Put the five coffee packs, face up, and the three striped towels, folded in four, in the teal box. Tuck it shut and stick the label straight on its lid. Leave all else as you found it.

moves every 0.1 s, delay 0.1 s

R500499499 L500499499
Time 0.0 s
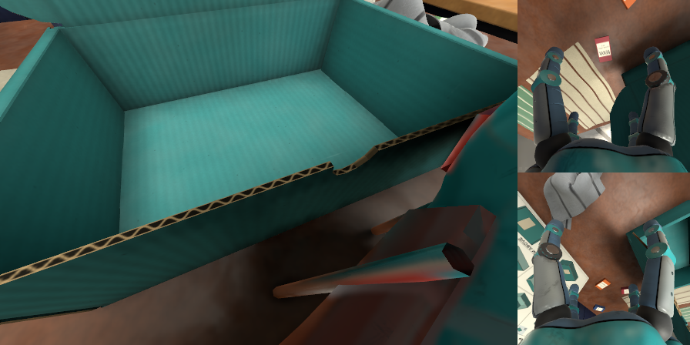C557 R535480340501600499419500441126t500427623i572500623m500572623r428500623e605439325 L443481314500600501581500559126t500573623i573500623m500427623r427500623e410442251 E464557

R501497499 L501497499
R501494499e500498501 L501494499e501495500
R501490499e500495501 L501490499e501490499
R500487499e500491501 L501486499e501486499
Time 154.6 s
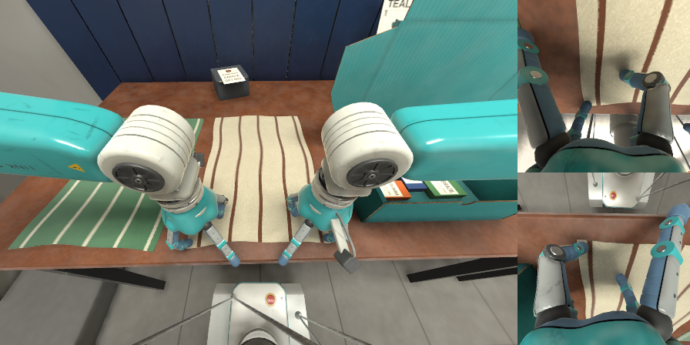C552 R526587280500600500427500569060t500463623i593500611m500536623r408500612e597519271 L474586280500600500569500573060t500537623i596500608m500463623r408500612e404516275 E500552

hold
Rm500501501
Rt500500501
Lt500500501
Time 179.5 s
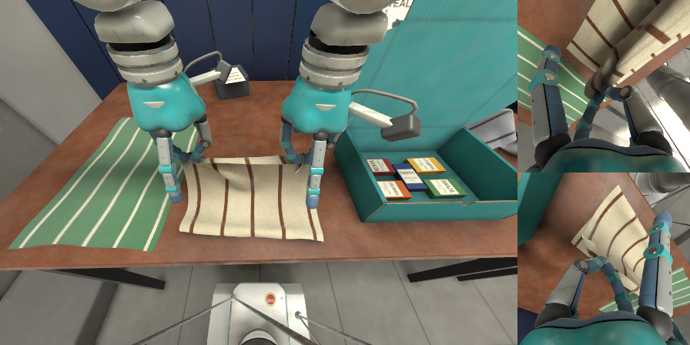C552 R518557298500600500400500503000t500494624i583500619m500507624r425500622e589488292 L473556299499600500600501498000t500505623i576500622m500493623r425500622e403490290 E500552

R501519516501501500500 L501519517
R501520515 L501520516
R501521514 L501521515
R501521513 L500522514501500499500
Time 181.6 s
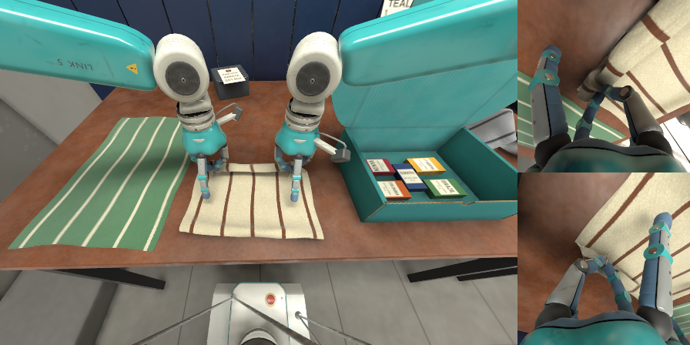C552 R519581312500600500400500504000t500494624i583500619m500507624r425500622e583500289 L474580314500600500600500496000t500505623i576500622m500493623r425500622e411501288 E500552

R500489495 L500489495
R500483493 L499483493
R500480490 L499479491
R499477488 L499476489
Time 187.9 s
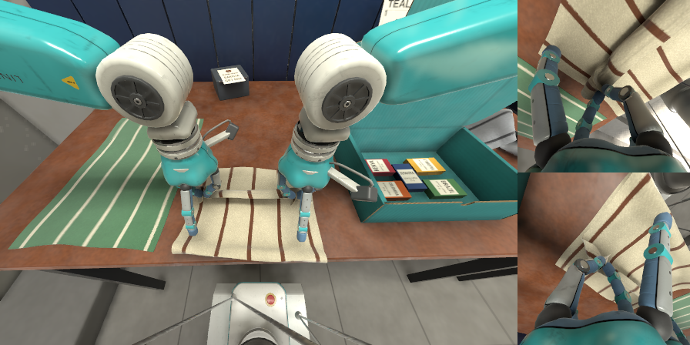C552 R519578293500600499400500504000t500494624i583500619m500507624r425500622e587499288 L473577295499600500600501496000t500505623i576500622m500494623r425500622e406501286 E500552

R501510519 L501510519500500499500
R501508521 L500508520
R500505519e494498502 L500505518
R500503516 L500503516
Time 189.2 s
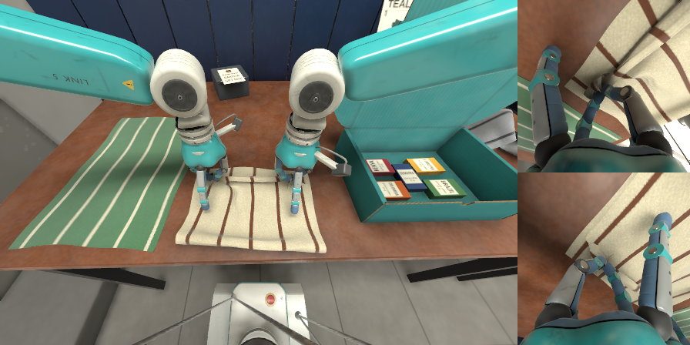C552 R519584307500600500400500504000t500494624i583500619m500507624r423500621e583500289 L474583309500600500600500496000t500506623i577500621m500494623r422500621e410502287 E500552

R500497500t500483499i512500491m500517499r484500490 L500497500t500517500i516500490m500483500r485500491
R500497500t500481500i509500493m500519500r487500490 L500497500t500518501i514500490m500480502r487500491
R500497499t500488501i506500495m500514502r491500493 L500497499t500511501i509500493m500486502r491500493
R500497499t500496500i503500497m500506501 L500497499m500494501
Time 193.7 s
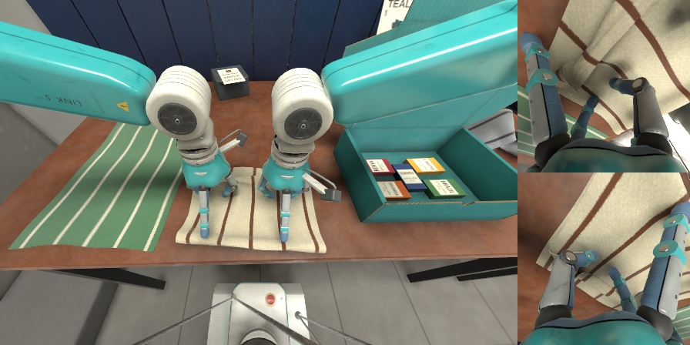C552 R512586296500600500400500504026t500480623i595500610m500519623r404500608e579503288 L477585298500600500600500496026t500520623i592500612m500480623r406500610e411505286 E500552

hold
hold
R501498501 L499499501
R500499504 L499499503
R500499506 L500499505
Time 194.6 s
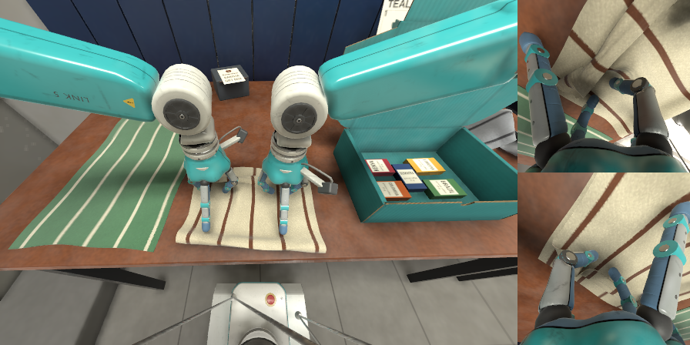C552 R512586301500600500400500504026t500480623i595500610m500519623r404500608e578503288 L477585303500600500600500496026t500520623i592500612m500480623r406500610e412504286 E500552

R499499510 L500499509
R501499510 L499499510
R502498510 L498499510
R503498509 L498499509
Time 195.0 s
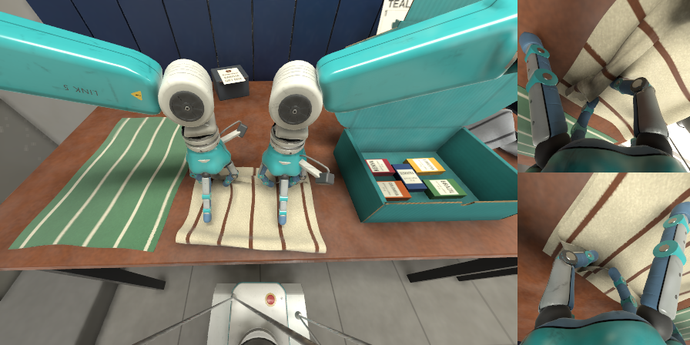C552 R513587305500600500400500504026t500480623i595500610m500519623r404500608e577502288 L476586307500600500600500496026t500520623i592500612m500480623r406500610e413503287 E500552

R504498509 L497498509
R505499509 L497498509
R505499509 L496499510
R505498509 L497499509
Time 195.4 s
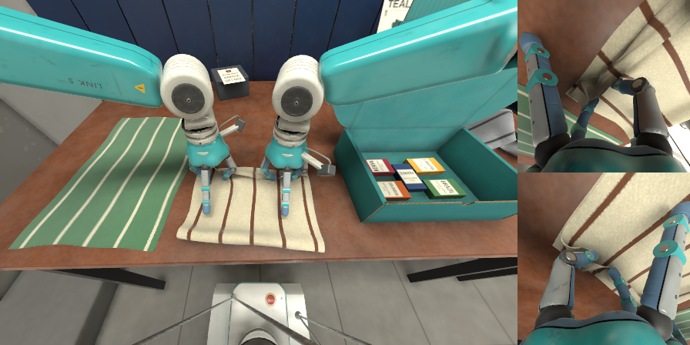C552 R515587310500600500400500504026t500480623i595500610m500520623r404500608e578502289 L475586312500600500600500496026t500520623i592500612m500480623r406500610e413503287 E500552

R504498509 L497498509
R504499509 L496498509
R503499509 L496499510
R503498509 L496499510
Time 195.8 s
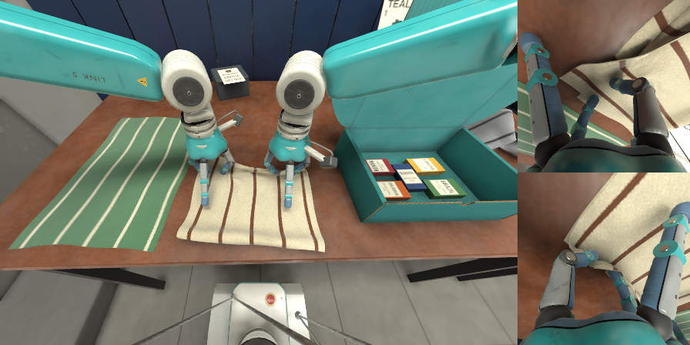C552 R517587314500600500400500504026t500480623i595500610m500520623r404500608e578501289 L473585316500600500600500496026t500520623i592500612m500480623r406500610e413502288 E500552

R503498509 L496499509
R503499508 L496498509
R503499508 L496498509
R503498508 L496499509
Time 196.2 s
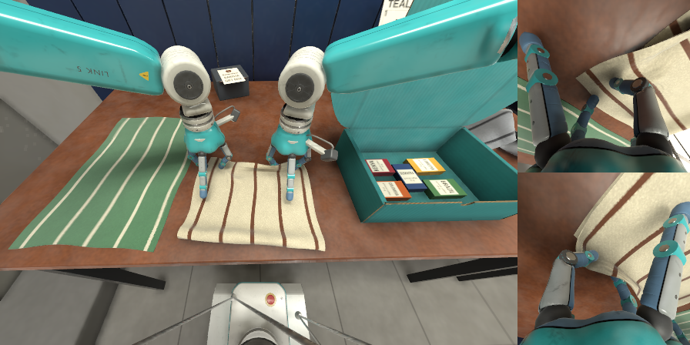C552 R518587318500600500400500504026t500480623i595500610m500520623r404500608e577501289 L471585321500600500600500496026t500520623i592500612m500480623r406500610e414501288 E500552

R503498508 L496499509
R502499507 L496498508
R502499506 L497498506
R501498504 L497499505
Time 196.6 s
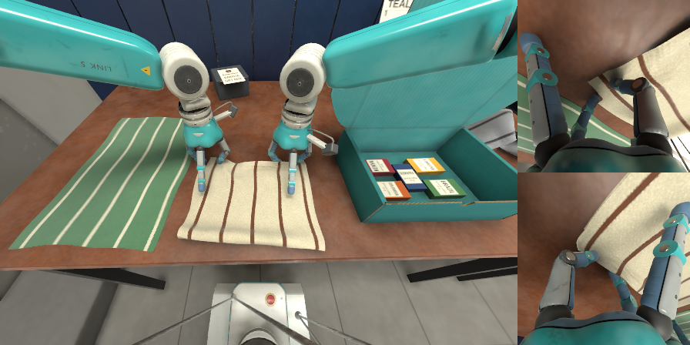C552 R519587321500600500400500504026t500480623i595500610m500520623r404500608e576501289 L470585325500600500600500496026t500520623i592500612m500480623r406500610e415501288 E500552

R501498502 L498499503
hold
R501499500
hold
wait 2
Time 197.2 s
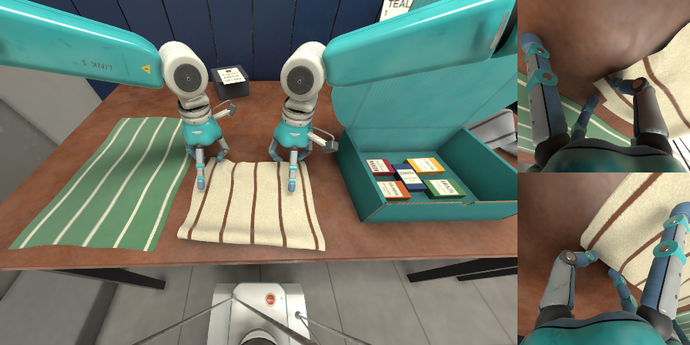C552 R519587322500600500400500504026t500480623i595500610m500520623r404500608e576501289 L469585326500600500600500496026t500520623i592500612m500480623r406500610e415501289 E500552

R500498499t500499500m500501500 L500498499t500501500m500499500
R500493498t500493500m500507500e502494503 L500493499t500507500m500493500
R500488497 L500488498
R500485493 L500485493
R500485487 L501485488
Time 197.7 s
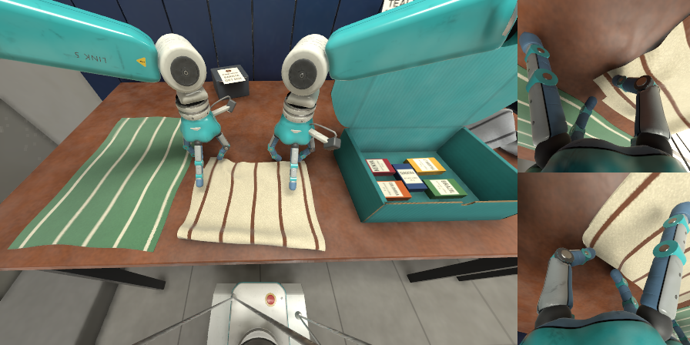C552 R519583321500600500400500504038t500474623i595500610m500525623r404500608e578498291 L469581324500600500600500496038t500526623i592500612m500475623r406500610e413499289 E500552

R501489479 L502490480
R501495473 L503495473
R501498469 L502497471
R500498469 L503497471
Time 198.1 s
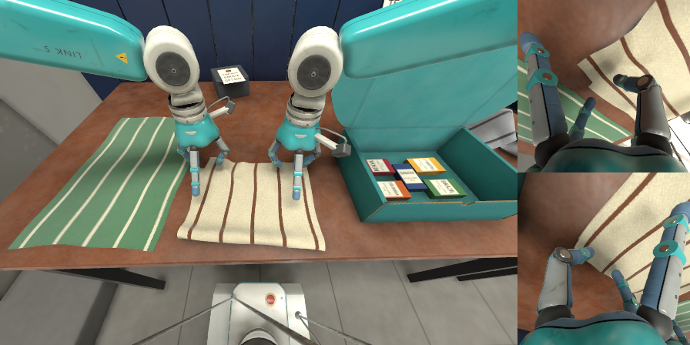C552 R520580311500600500400500504040t500474623i595500610m500526623r404500608e584497290 L470579314500600500600500496040t500527623i592500612m500474623r406500610e408498288 E500552

R500498469 L503498471
R501499469 L503498471
R501499470 L503498470
R500499470e504502498 L503499470
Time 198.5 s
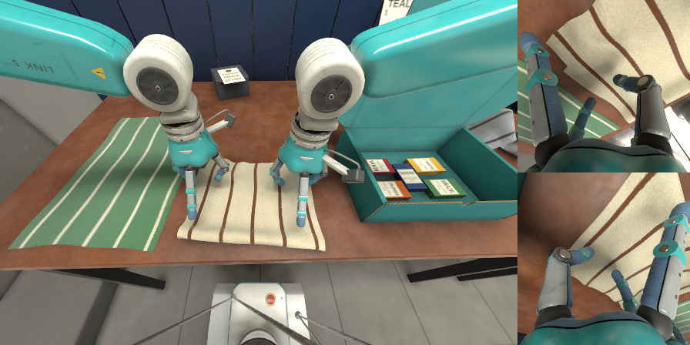C552 R520580297500600500400500504040t500474623i595500610m500526623r404500608e587499289 L472578302500600500600500496040t500527623i592500612m500474623r406500610e405499286 E500552

R500500469 L503501472
R500502471 L503502474
R500507477 L503507478
R499511483 L502511483
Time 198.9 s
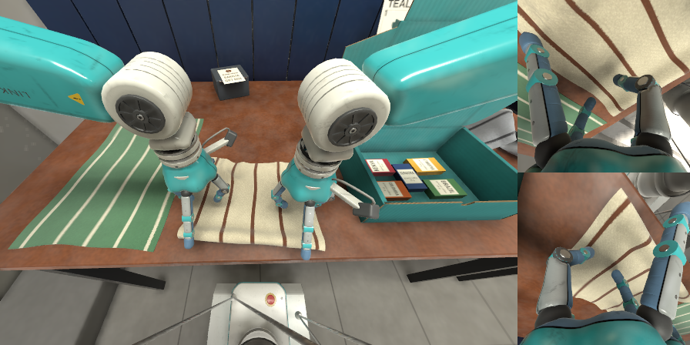C552 R520581286500600501400500504040t500474623i595500610m500526623r404500608e588501287 L473580290500600500600500496040t500527623i592500612m500474623r406500610e404503285 E500552

R499511488 L501510489
R499508492 L501507493
R500504495 L501504496
hold
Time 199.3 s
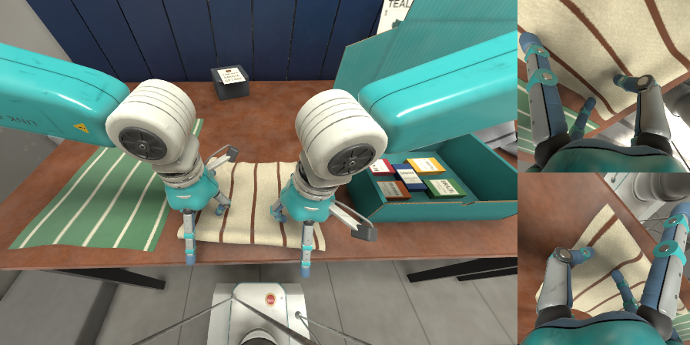C552 R519585282500600500400500504040t500474623i595500610m500526623r404500608e587505285 L473584287500600500600500496040t500527623i592500612m500474623r406500610e405506283 E500552

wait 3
R500499500
R500500500 L500500499
hold
R500500499 L500500499
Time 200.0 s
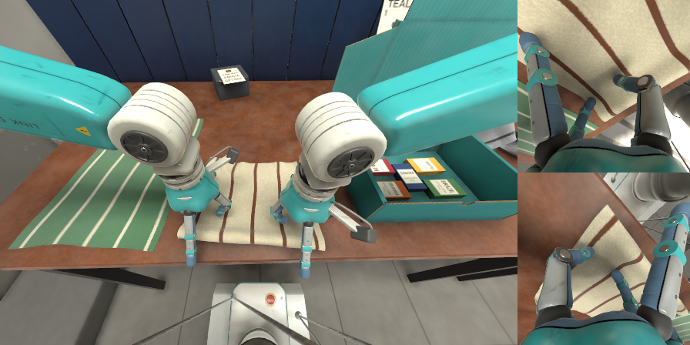C552 R519586282500600500400500504040t500474623i595500610m500526623r404500608e587505285 L473585287500600500600500496040t500527623i592500612m500474623r406500610e405506283 E500552

R500500499
R500500499 L500500500
R500500499
L500500499
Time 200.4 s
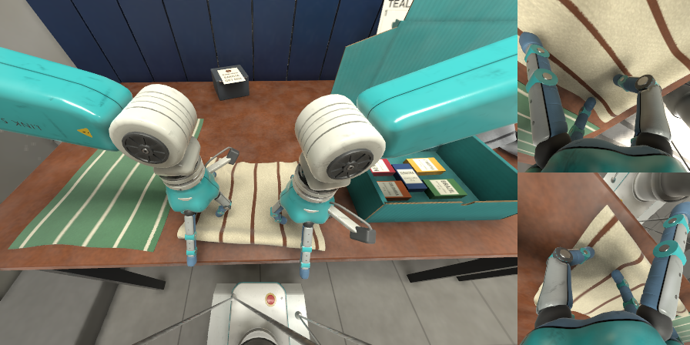C552 R519586282500600500400500504040t500474623i595500610m500526623r404500608e587505285 L473585287500600500600500496040t500527623i592500612m500474623r406500610e405506283 E500552

hold
hold
hold
R500499499 L500498498
R500500497 L500499497
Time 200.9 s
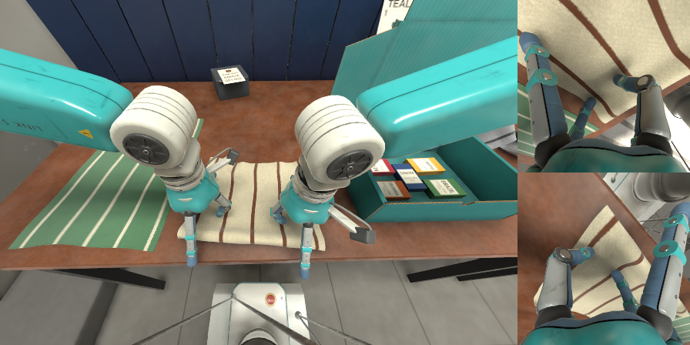C552 R519586282500600500400500504040t500474623i595500610m500526623r404500608e587505285 L473585287500600500600500496040t500527623i592500612m500474623r406500610e405506283 E500552

R500500496 L500500496
R500500496 L500500496
R500500496 L500500496
R500500496 L499500496
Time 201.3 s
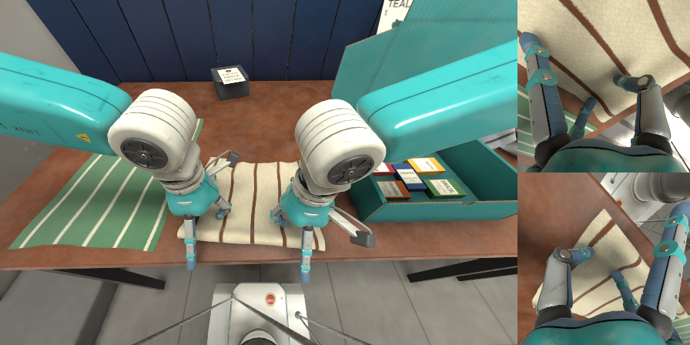C552 R519587280500600500400500504040t500474623i595500610m500526623r404500608e587506285 L473586285500600500600500496040t500527623i592500612m500474623r406500610e405507282 E500552

R500500496 L500500496
R500500495 L500500496
R500501495t500499500 L500500496
R500500496 L499500496m500499500
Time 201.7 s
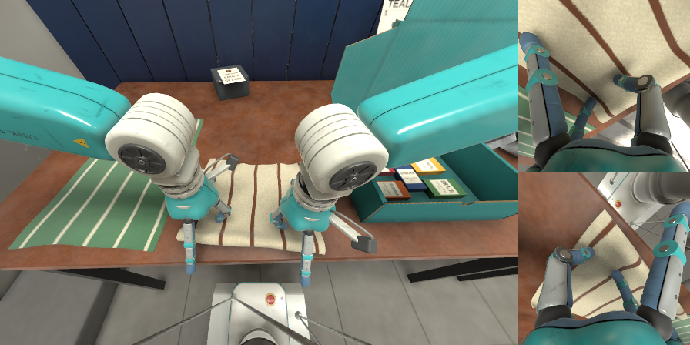C552 R519587279500600501400500504039t500474623i595500610m500526623r404500608e587506284 L473586284500600500600500496039t500527623i592500612m500474623r406500610e405507282 E500552

R500500496 L499500496
Rt500499501
Rm500501500 L500499499m500498501
hold
Rt500498501
R500495500 L500494500m500498501
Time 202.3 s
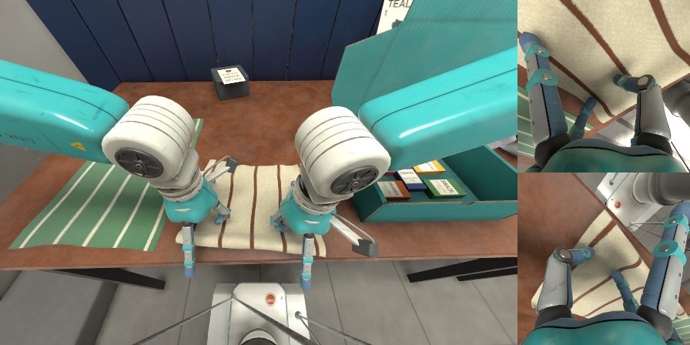C552 R519587278500600501400500504039t500474623i595500610m500527623r404500608e587506284 L473586283500600500600500496039t500527623i592500612m500474623r406500610e405507282 E500552

R500478504499500500500m500501501 L498478500
R501462508 L497462500501501501500m500499500
R501457509t500501499m500499500 L498457500
R501462507m500499500 L498462499500500500500m500501499
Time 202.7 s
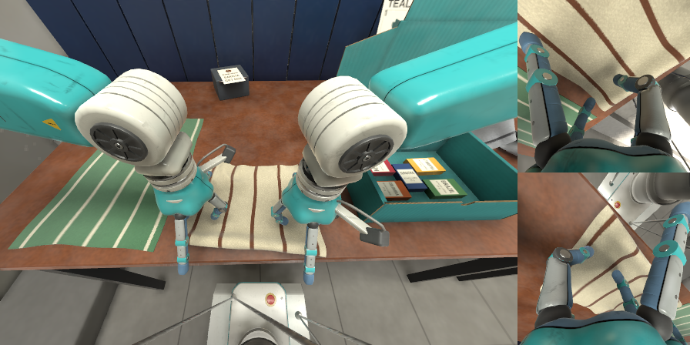C552 R520576280500600500400500504042t500472624i595500610m500528624r404500608e589499288 L472575283499600501600501495041t500527623i592500612m500473623r406500610e402500285 E500552

R501478504 L499478499m500501500
hold
hold
hold
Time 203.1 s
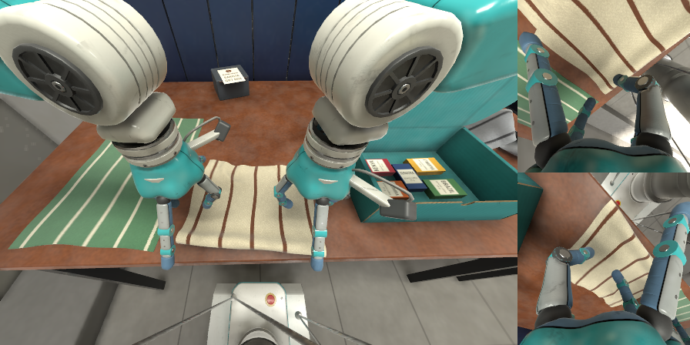C552 R520569282500600500400500504040t500473623i595500610m500527623r404500608e590496289 L472567283500600500600500496040t500527623i592500612m500473623r406500610e401498286 E500552

Li503500497m500499500r498500498
Lt500509503i499500501m500491503r502500502
Lt500523504i491500506m500475504r510500507
Lt500537502i484500509m500462501r517500511
Lt500535498i483500509m500464497r518500510
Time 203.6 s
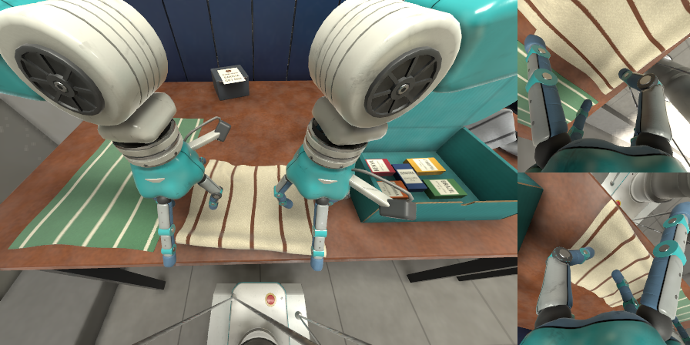C552 R520569282500600500400500504040t500473623i595500610m500527623r404500608e590496289 L472567283500600500600500496085t500550627i584500618m500451628r415500617e401498286 E500552

Lt500521496m500476495
Lt500511497
Lt500505498
hold
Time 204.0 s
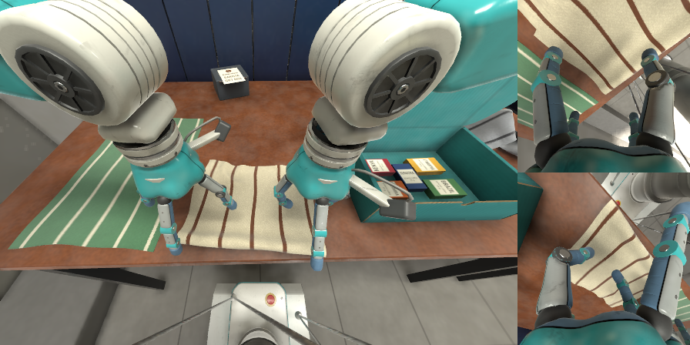C552 R520569282500600500400500504040t500473623i595500610m500527623r404500608e590496289 L472568283500600500600500496126t500573624i573500623m500428623r426500623e401498286 E500552

Rt500499501i501500499m500501500r501500501 Lt500500499m500499500
Rt500491503i497500502m500509502r505500504
Rt500477505i489500508m500525504r512500510
Rt500465501i482500511m500538501r519500512
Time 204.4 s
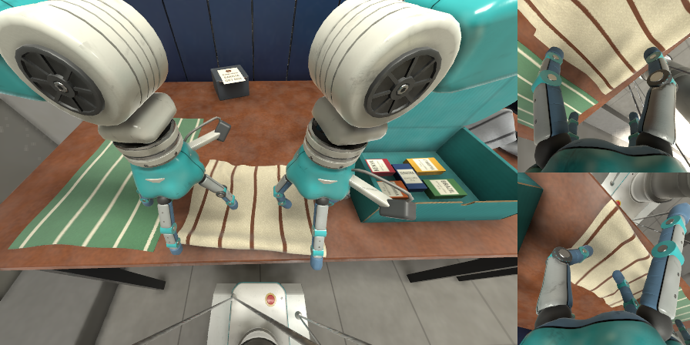C552 R520569282500600500400500504059t500463626i590500614m500536626r408500612e590496289 L472568283500600500600500496126t500573623i573500623m500427623r427500623e401498286 E500552

Rt500466498i483500509m500536497r519500511
Rt500478496i490500504r515500507
Rt500487497m500512497r506500502
Rt500494498
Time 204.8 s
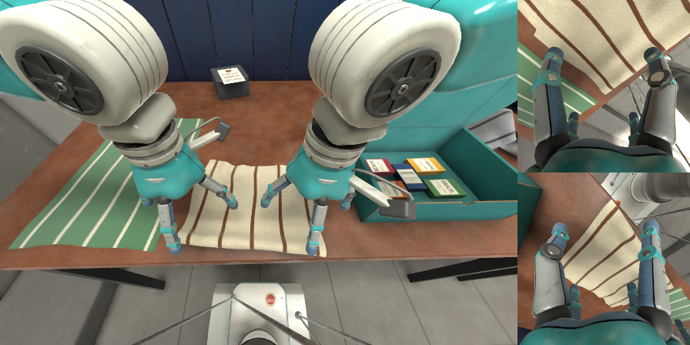C552 R520569282500600500400500504126t500429624i571500624m500571624r428500624e590496289 L472568283500600500600500496126t500573623i573500623m500427623r427500623e401498286 E500552

hold
R500499500t500507500i495500500m500494500r505500500 Lt500493501i494500500m500506500r507500500
R500499502500499500500t500513500i488500500m500488500r512500500 L500498499500501500500t500487500i488500500m500512500r513500500
R500498504500498500500t500512500i489500500 L500498498500502500500t500488500i489500500m500512500r512500500
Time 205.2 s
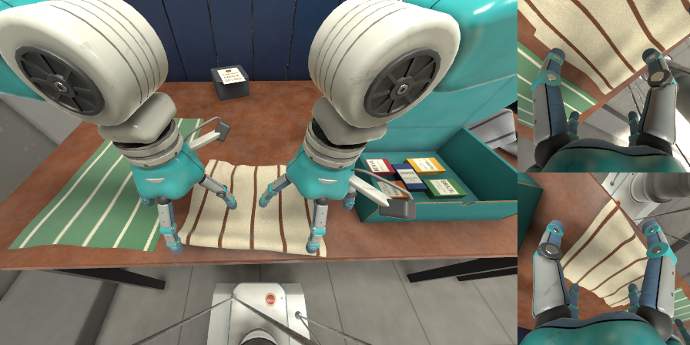C552 R520569283500600499400500503119t500434624i566500624m500566624r434500624e590496289 L472567283500600500600500495119t500566623i566500624m500434624r434500624e401498286 E500552

R499498507500497500500t500509499i490500499m500490499r509500499 L500499497500503500500t500491500i490500500m500511500r511500500
R499498508500496500500t500506499i490500499m500490499r510500499 L500499496500504500500t500494500i489500500m500511500r511500500
R499498510500495500500t500505500i489500500m500489500r510500500 L500499496500504500500i489500500m500511500r511500500
R499498511500494500500t500505500i488500500m500488500r511500500 L501498496500504500500t500496500i489500500m500511500r511500500
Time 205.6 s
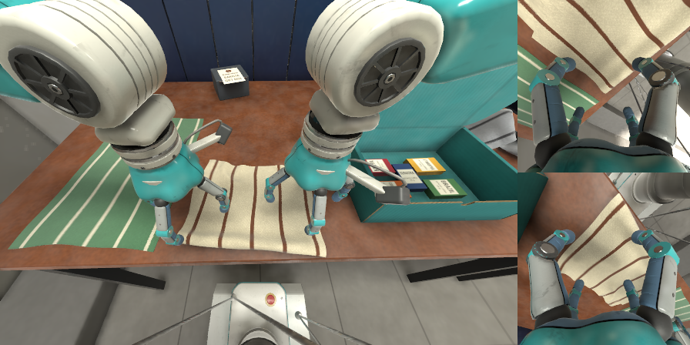C552 R519568287500600499400500497096t500444623i553500623m500554623r447500623e590494290 L472567282500600500599500490095t500555623i553500624m500447624r448500623e401497286 E500552

R498499511500494500500t500506500i488500500m500488500r512500500 L501498495500505500500t500495500i489500500m500511500r511500500
R498499512501494500500t500507500i488500500m500488500r511500500 L501499495500505500500t500492500i489500500m500511500r512500500
R498498512501494500500t500508500i488500500m500488500r512500500 L501499496500505500500t500491500i489500500m500511500r512500500
R497498511500494500500t500509500i488500500m500488500r512500500 L502499496500505500500t500491500i488500500m500512500r512500500
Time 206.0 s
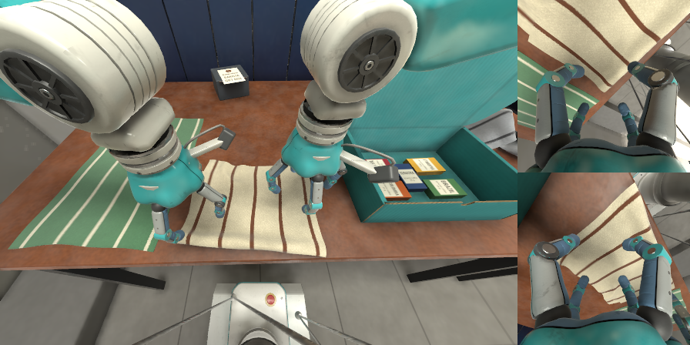C552 R519568292500600500401500488074t500452623i539500623m500540623r460500623e588492291 L472567280500600500598500482074t500547623i540500624m500460624r461500623e402497286 E500552

R497498511500494500500t500508500i488500500m500488500r512500500 L502499496500505500500t500492500i487500500m500512500r512500500
R497498511500494500500t500512500i488500500m500488500r513500500 L502498496500505500500t500488500i487500500m500513500r513500500
R497498511500494500500t500512500i489500500m500488500r513500500 L502498496500506500500t500488500i488500500m500512500r511500500
R496498511501493500500t500512500i494500500m500494500r506500500 L502499496500506500500t500488500i493500500m500506500r506500500
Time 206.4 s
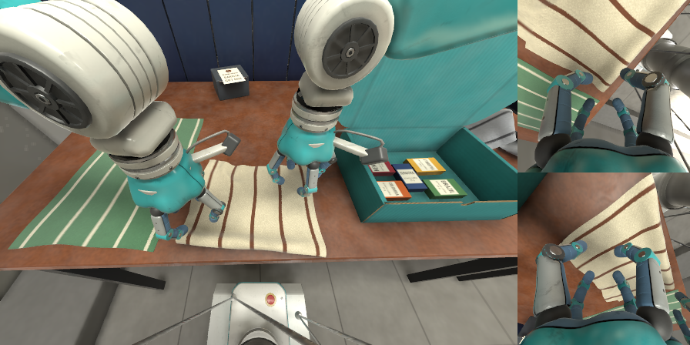C552 R518568297501600499402500479047t500465623i525500623m500526623r474500624e586491292 L473567279499600500597501474047t500534623i526500624m500474624r475500624e403497287 E500552

R496499510501493501500t500512500i495500500m500495500r505500500 L502499496500506500500t500487499i495500499m500505499r504500499
R496499510500493500500t500502500i496500499m500496499r505500499 L503499495500506500500t500497499i494500498m500506498r506500498
R495498511500493500500t500505498i489500496m500489496r512500496 L504499495500506500500t500499500i498500500m500502500r502500500
R494498511500493500500t500505500i499500500m500499500r501500500 L504498496500507500500t500499500i498500499m500502499r502500499
